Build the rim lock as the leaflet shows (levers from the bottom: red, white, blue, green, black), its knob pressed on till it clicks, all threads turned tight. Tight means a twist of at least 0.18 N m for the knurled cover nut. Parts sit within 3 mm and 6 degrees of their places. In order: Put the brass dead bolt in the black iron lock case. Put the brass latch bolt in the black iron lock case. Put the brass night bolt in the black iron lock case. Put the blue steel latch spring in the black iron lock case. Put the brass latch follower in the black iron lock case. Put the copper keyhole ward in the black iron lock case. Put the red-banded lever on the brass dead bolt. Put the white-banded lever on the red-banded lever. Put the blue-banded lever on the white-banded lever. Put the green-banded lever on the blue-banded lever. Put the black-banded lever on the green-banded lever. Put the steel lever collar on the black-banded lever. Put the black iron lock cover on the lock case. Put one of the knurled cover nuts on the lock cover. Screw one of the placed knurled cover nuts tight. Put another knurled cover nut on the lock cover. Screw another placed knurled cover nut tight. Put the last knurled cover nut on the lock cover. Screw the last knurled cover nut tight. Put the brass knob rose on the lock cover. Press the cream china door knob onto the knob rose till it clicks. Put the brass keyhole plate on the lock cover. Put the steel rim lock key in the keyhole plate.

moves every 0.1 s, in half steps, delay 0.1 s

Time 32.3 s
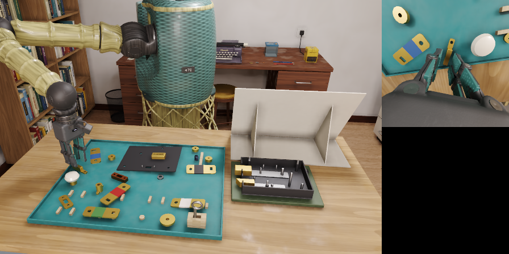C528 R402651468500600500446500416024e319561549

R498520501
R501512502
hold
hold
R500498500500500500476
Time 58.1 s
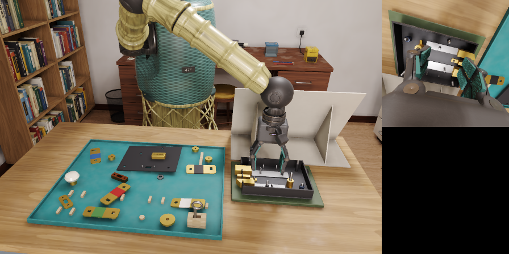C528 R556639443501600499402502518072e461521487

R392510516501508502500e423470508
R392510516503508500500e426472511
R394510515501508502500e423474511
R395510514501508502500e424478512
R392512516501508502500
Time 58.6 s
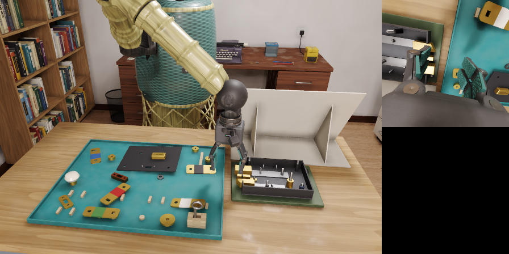C528 R527642447501600499403501525072e439513490

R392512516501508502500
R395510514501508502500
R395510514501508502500
R395510514501508502500
R394510515501508502500
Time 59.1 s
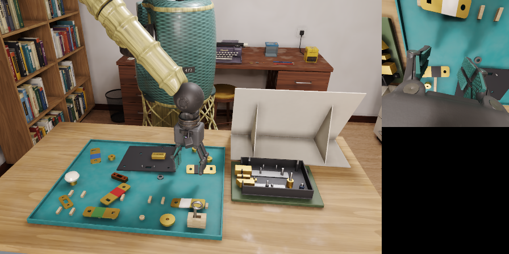C528 R497645450501600500406501533072e417509494

R394510515501508502500
R392512516501508502500
R394510515500508503500e431490532
R394510515500508503500e435492534
R401510515501510502500e432498533
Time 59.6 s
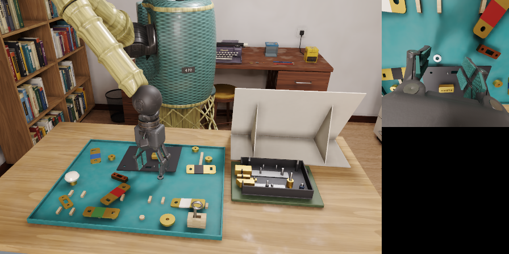C528 R467649454501600500408501540072e395507502

R407510513501510502500e437502533
R430508510501508502500
R453506508500506503500
R480504503500504503500
R496500501
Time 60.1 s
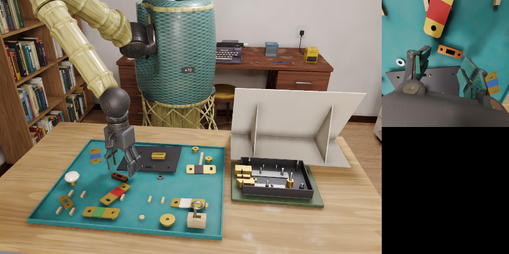C528 R445651457500600500412500547072e380507510

hold
hold
R503510500499500498500
R503522500
R500524500
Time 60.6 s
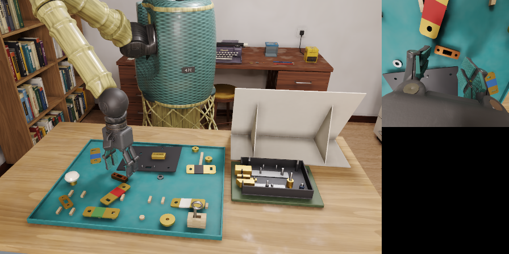C528 R444652458500600500412500548072e380507510

R500518500
hold
R501500502
R501498502500500500472
hold
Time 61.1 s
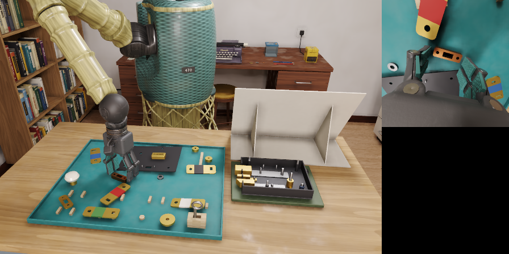C528 R444656458501600500412501548072e381509508

hold
R500500500
hold
hold
R506482501
R516464501
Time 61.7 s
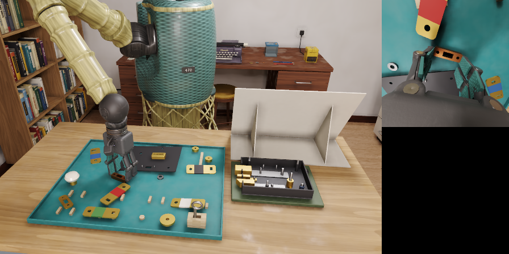C528 R444656458501600500412501548059e381509508

R550460503498496501500
R583470507498492501500
R606480508501490502500
R609486508502490499500
R609488508499492498500
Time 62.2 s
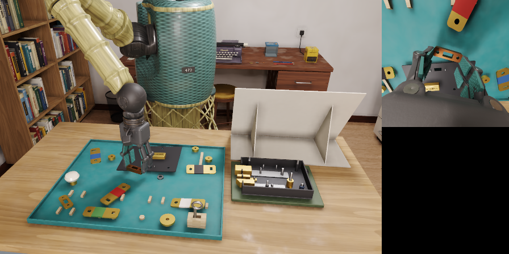C528 R460648459500600500410500543058e391504506

R609486508499492498500
R610486507500490500500
R609486508502490499500
R609486508500492497500
R609486508499492498500e582498486
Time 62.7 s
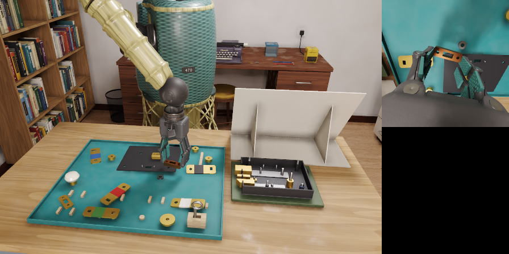C528 R491645461499600500407499535058e413503499

R609486508500492500500e583500487
R609486508500490500500e579506488
R609486508499490498500
R608486507499492498500
R608490507500492500500
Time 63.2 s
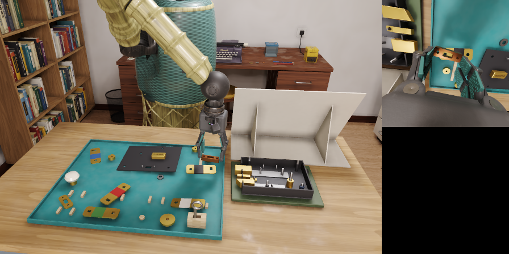C528 R521641464499600500404500527058e436504495

R610494507499490498500
R610498507499490498500
R607502509500492497500
R602508509499492498500
R596516508500492500500e580532500
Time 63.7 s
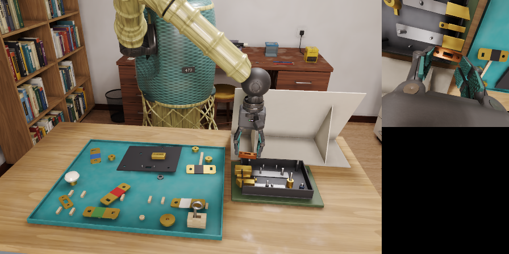C528 R551640466500600500402500519058e458511493

R572516506500492500500
R548512504499492498500
R521506502499494498500
hold
hold
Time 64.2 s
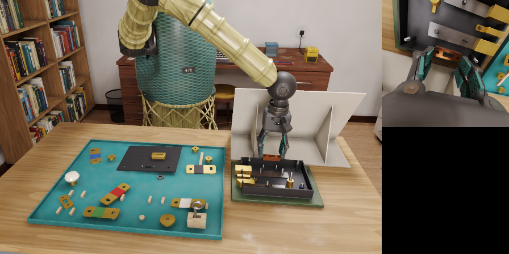C528 R569643468499600500401499512058e473518493

hold
hold
R499498498
hold
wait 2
R498512501499500498500
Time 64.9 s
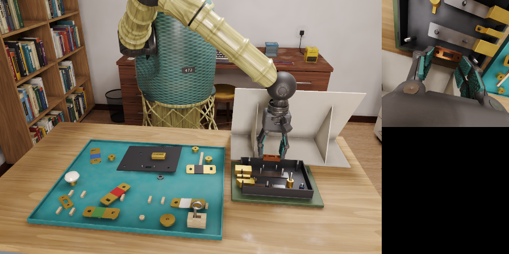C528 R569643467500600500401500512058e473518493

R498522501
R498526501500500497500
R498524501
R498520501
R501516502
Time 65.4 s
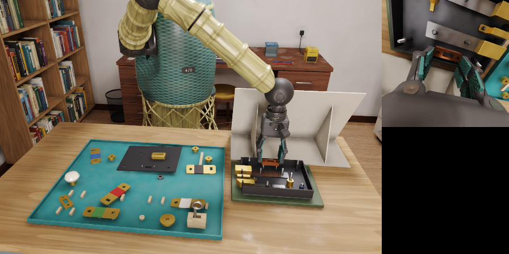C528 R568649467501600500401501512058e473521491

R501518502
R500520500
R500512500
hold
hold
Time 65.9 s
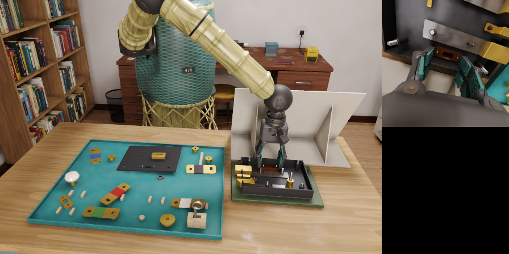C528 R568653467501600500401501512059e474523490

R500500500500500500510
R500500500500500500506
hold
hold
hold
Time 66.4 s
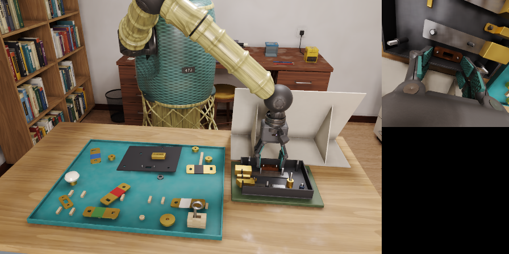C528 R568653467501600500401501512065e474523490

hold
R500478500
R500454500
R498440501
R492438499500498500500
R462454489501490502500
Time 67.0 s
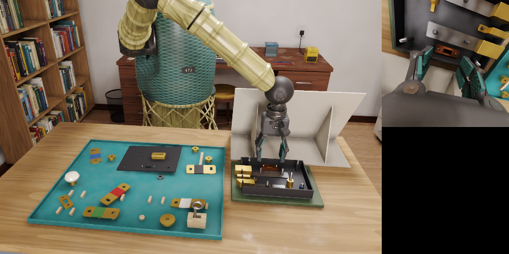C528 R568645468501600500401501512065e472519492

R428472481501484502540e432476496
R405492477500480500540
R396504475500476500540
R395510477501476502534
R396512475501476502500
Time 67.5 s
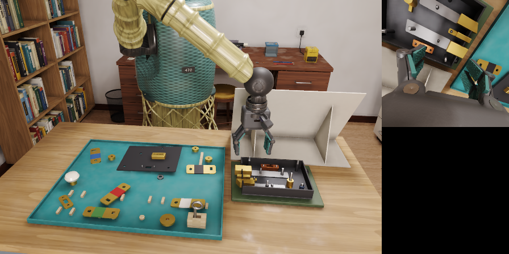C528 R548639462501600499400501496101e452514490

R395512474501476502500
R394512475501478502500
R395512477500478500500
R394512475500476500500e408510504
R395512474501476502500
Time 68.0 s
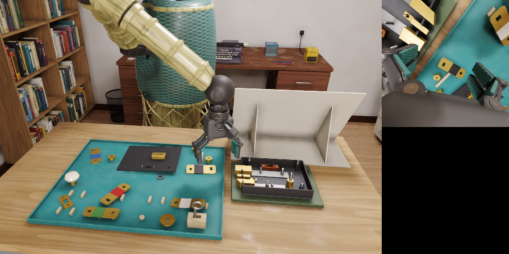C528 R519642455501600500404501473112e425516488

R395512474501478502500
R396514475500478503500
R396514475498476501500
R396512475501478502500
R394512475501478502500
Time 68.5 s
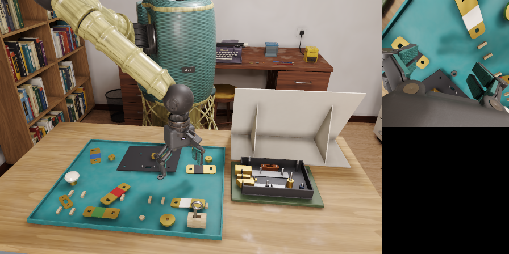C528 R489646448501600500412501452112e399521491

R395512474500476500500
R396514475498476501500
R396512475500478503500
R396512475500478503500
R400514477500476500500
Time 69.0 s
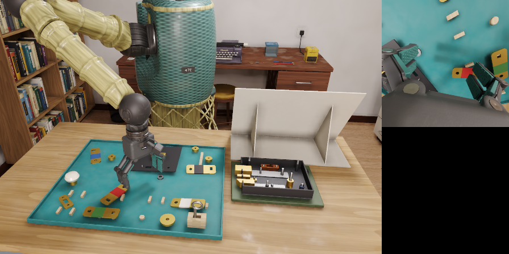C528 R460650440501600500426500433112e375529498

R409514479500476500500
R435520484500478503500
R468524491500480503500
R490516497500488503500
R497504500500496500500
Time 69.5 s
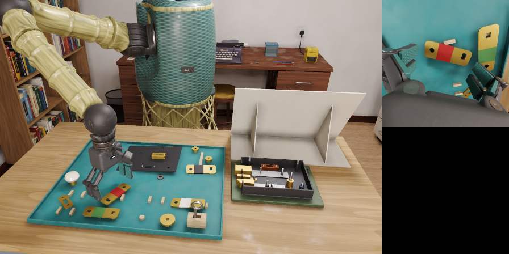C528 R439655435500600500442500418112e362536504

R501498502
hold
hold
hold
R503498500
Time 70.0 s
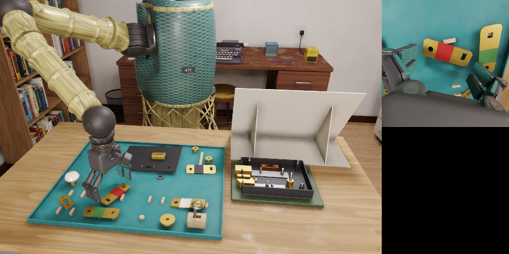C528 R439656435500600500444500417112e361537504

R503498500
R503498500
hold
hold
hold
R501512502498500501494
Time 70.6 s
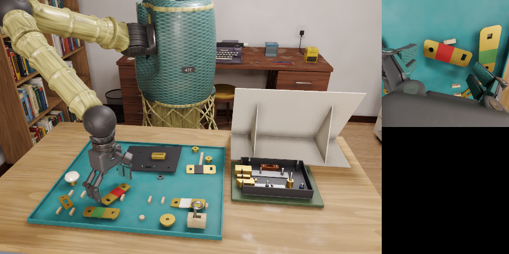C528 R439655435500600500444500417112e362537504

R501522502497498500500
R501518502
hold
hold
R501498502500500500479
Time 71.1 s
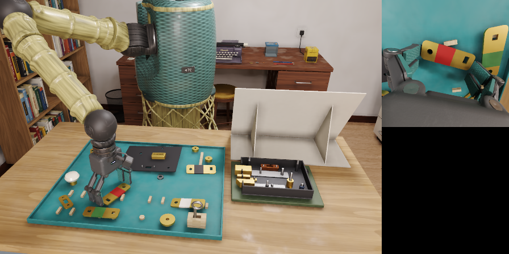C528 R439659435501600499444500417106e362538503

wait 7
R500500500
hold
hold
R503482500500502500500
R512466503500506500500
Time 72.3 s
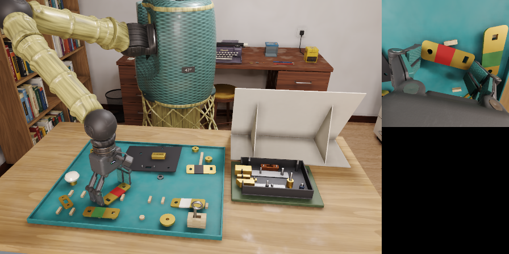C528 R439659435501600499444500417101e362538503

R546464508500512500500
R581472514501520502500
R599482518500522503500
R603488520500522500500
R603488520499522498500
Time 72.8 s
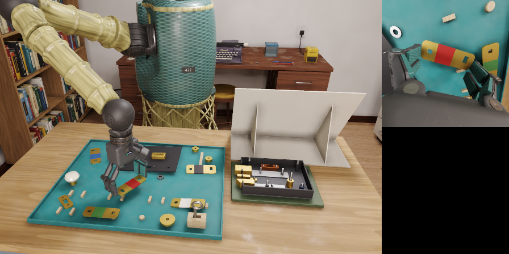C528 R454652438499600499433499425101e372531499

R603486517499522498500
R603488517500522500500
R604488519500524500500
R604490519499524498500
R602488519500522497500
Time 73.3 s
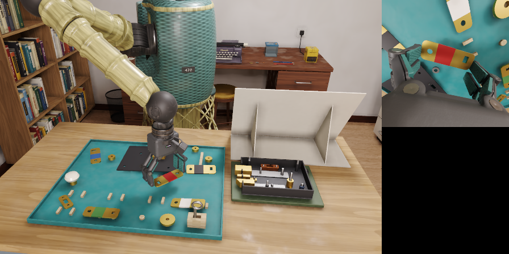C528 R483649443499600499418499442101e395524491

R602488519500522497500
R603488517500522500500
R604488519500522500500e598482491
R604490519499524498500e596484495
R604488519499524498500
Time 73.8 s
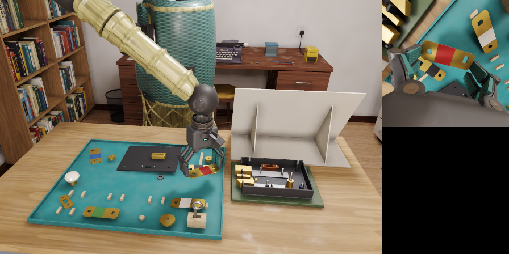C528 R512646449499600500408499462101e420520487

R602490519500522500500
R602492519500522500500
R604492519499522498500
R604490519499522498500
R602492519499522498500
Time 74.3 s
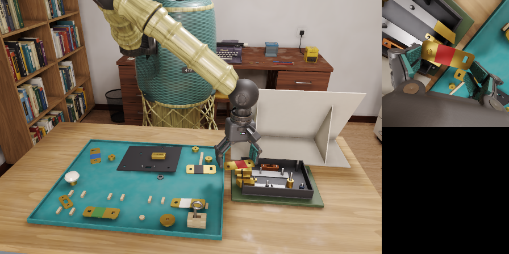C528 R541643454499600500401499484101e446519486

R599494518499524498500
R590498517499524498500
R564504512499522498500
R538508507499520498500
R516506501499512498500
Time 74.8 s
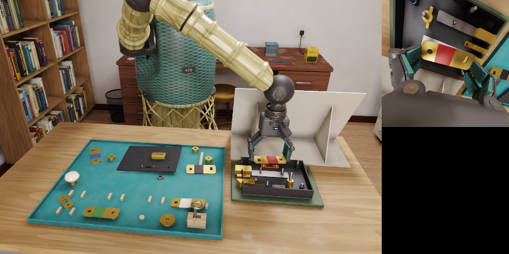C528 R565643459499600500400499506101e468522489

R503502500500504500500
hold
hold
R501516502e508502501
R501532502
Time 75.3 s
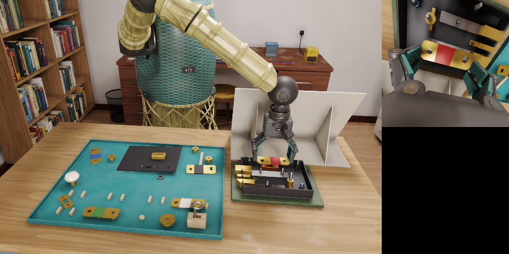C528 R567644459500600500401500512101e470522490

R501532502
R500524500
R498520501
R500520500
R500524500
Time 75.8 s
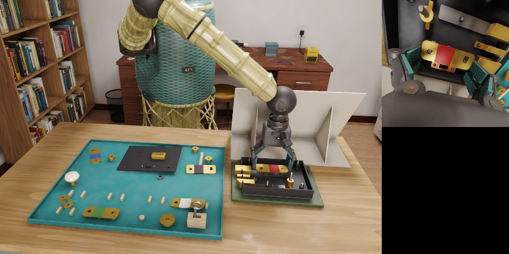C528 R567652459500600500401500512101e473526488

R500526500
R500516500
R498506501499500498500
hold
R500502503
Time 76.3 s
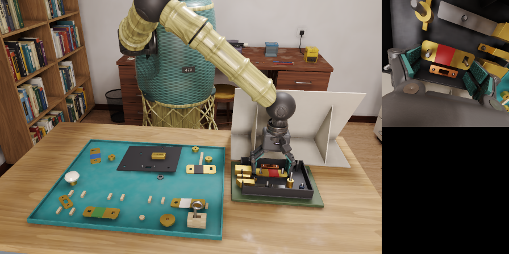C528 R568656459500600500401500512101e474528488

R500502503500500500510
R498502501500500500503
hold
hold
hold
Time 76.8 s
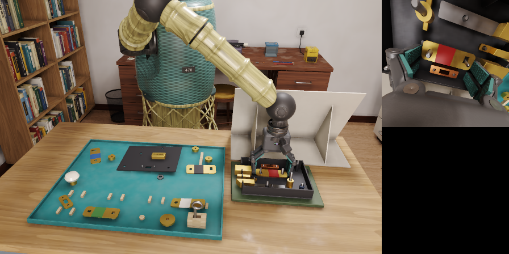C528 R568656459500600500401500512102e474528488

hold
hold
hold
R498480501
R498456501
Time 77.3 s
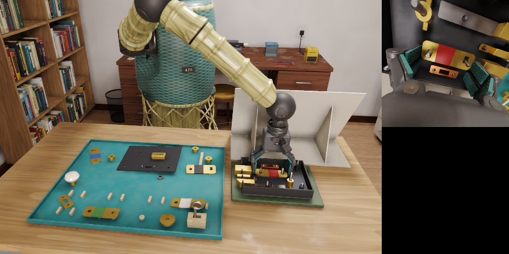C528 R568656459500600500401500512102e475528488

R497428502
R493418498
R468432481
R440456467500502497508e438470501
R420480457
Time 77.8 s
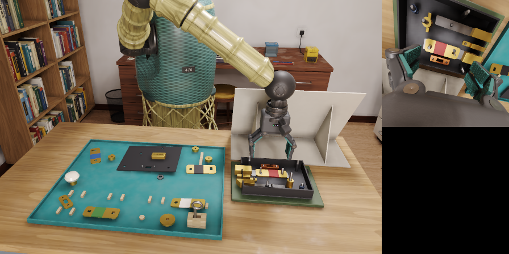C528 R563638456500600499401500512104e467519490

R412492453500502497500
R412498453499504496500
R412498453499504496500
R411498455500502497500
R413498455500502497500
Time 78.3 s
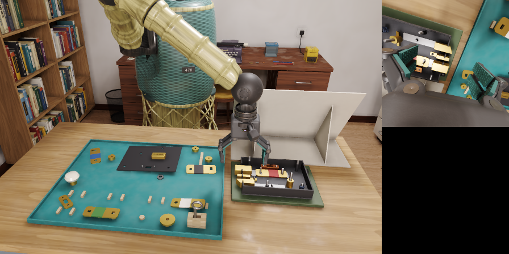C528 R539636443505600499401505515112e445517488

R414498452500504497500
R412498453499504498500
R412498453498502497500
R413498455499502496500e431508505
R416500455500502497500
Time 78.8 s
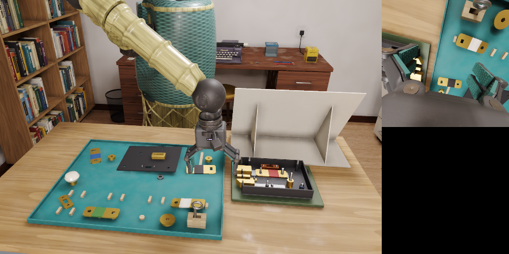C528 R514636430508600498402509517112e423519487

R428498461499502498500
R444498469498504497500
R463498480
R483500490499502498500
hold
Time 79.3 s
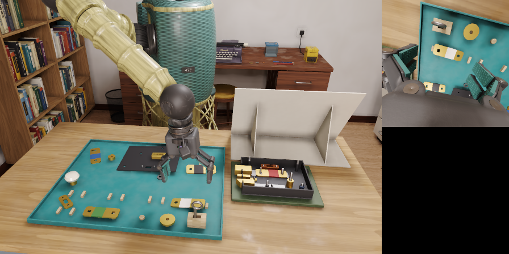C528 R498636421511599497403512519112e409522488

hold
R501498502
hold
hold
R501510504
R503520508503498500500
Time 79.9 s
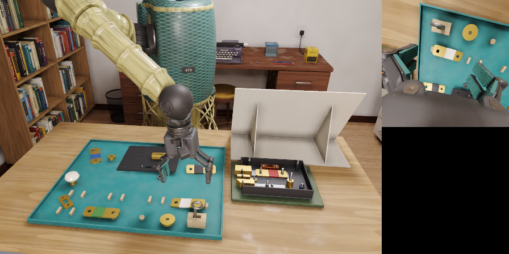C528 R498636421512599497403512520112e408522488

R502530506
R501540502500500500500
R500550500
R500554500
R501556502
